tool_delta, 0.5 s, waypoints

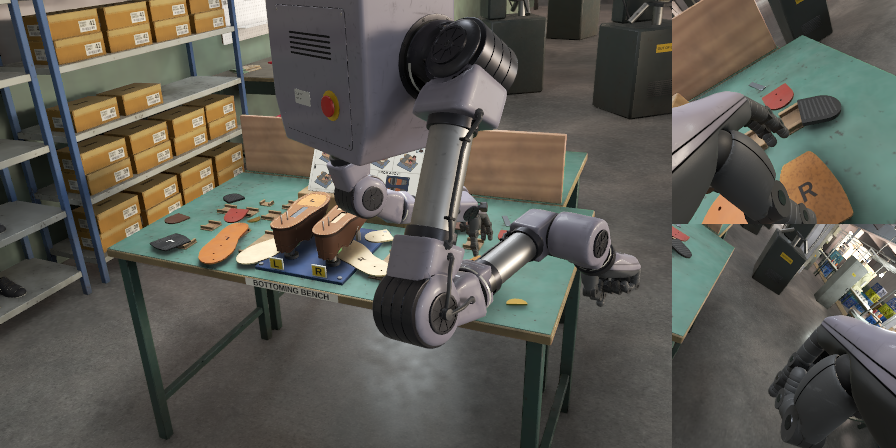R 437 616 990, 14 99 8, 71 -16 69, 0, tips 21 45 81, 20 47 125, 5 43 75, -11 40 66, -27 37 60. L 343 770 1570, 18 98 -5, -50 4 -87, 79, tips 15 0 125, 25 -94 126, 5 -94 125, -11 -40 66, -27 -38 59. Base. Camera 837, -3 40 92, 100 7 0

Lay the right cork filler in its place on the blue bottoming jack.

R500501500t500500501i500500500m500500500r500500500l500500500 L505504537498494495501t500500500i500500500m500500500r500500500l500500501 B500500500
